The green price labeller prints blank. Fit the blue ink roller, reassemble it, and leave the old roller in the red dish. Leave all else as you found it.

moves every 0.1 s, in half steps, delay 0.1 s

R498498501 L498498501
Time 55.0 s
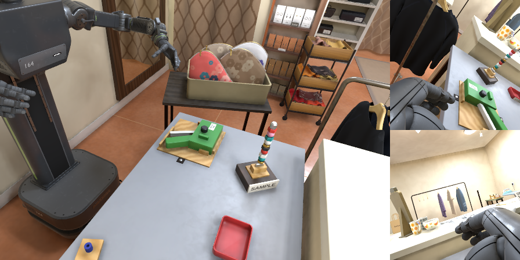C539 R414575362589538528541464416081t513490603i518589604m503590605r489590602l476588586e310619365 L477601486479531407405471512081t513510603i518411604m503411605r489410602l476412586e411594582

R500498503502498499500
R504494509508494497500
R514486522518488491500e510494490
R524476539533478488500e520486480
R536464558548466484500e527478472 L497500500
R541454575567454483500e535470467
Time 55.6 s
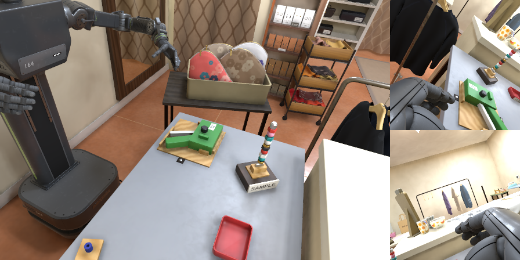C539 R415573365588533533544468416081t513490603i518589604m503590605r489590602l476588586e312618363 L477601487479531407405471512081t513510603i518411604m503411605r489410602l476412586e411594582

R540446590584444485500e537462463
R534444599598438494500e540454460
R525444604608434504500e537448460
R514450602616432516500e530444463
R503460598620432528500e519442466
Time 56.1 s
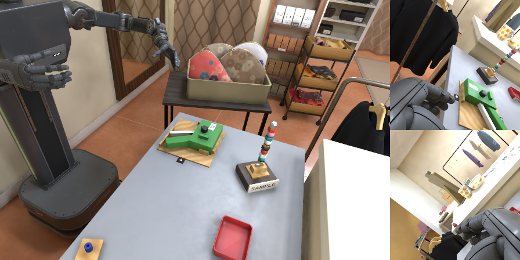C539 R423561385567491574574512434081t513490603i518589604m503590605r489590602l476588586e320610356 L477601486479531407405471512081t513510603i518411604m503411605r489410602l476412586e411594582

R496470588624432540500e513442470
R492480576628436552500e505444474
R495492556632444564500e502446479
R502504536636452576500e496450481
R512518513639464583500e496448485
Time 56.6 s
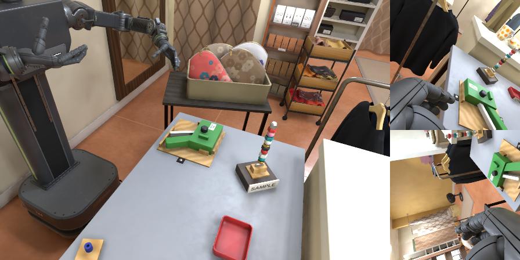C539 R423553403543438566576564509081t513490603i518589604m503590605r489590602l476588586e322598350 L477601486479531407405471512081t513510603i518411604m503411605r489410602l476412586e411594582

R524532492641476592500e492448486
R534546469641490595500e494452489
R541560452639502596500e494450489
R545570439634516592500e503450490
R544574435621530589500e510454490
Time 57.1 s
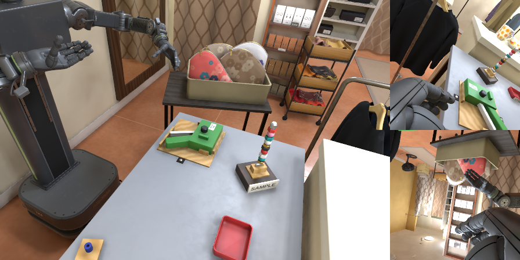C539 R428559400575435512532552579081t513490603i518589604m503590605r489590602l476588586e321588347 L477601486479531407405471512081t513510603i518411604m503411605r489410602l476412586e411594582

R537578435605538584500e516454491
R527580442589542579500e517458490
R511580452575542574500e518454491
R497578460563540571500e518458494
R484576465553538568500e514458495
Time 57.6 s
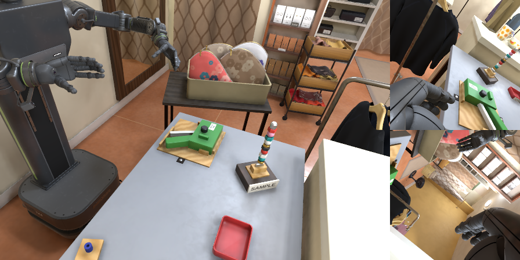C539 R438578385591508459541495591081t513490603i518589604m503590605r489590602l476588586e324579345 L477601486479531407405471512081t513510603i518411604m503411605r489410602l476412586e411594582

R472574473543536565500e512464496
R464568479537534560500e510466497 Le501496502
R461558484529530553500e509470498
R460548487525526546500e506474501 Le502502499
R463536490520522537500e503480500
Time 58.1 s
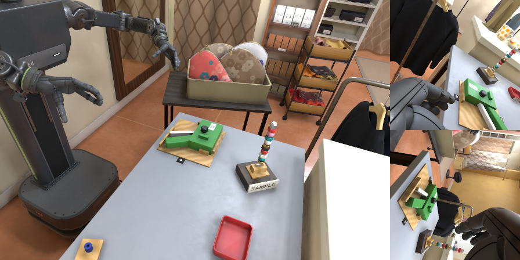C539 R432595378563559450566492574081t513490603i518589604m503590605r489590602l476588586e326572344 L477601486479531407405471512081t513510603i518411604m503411605r489410602l476412586e411593582

R468528494514518529500e503482500
R476518495510512520500
hold
R492502499502502506500
R496500501
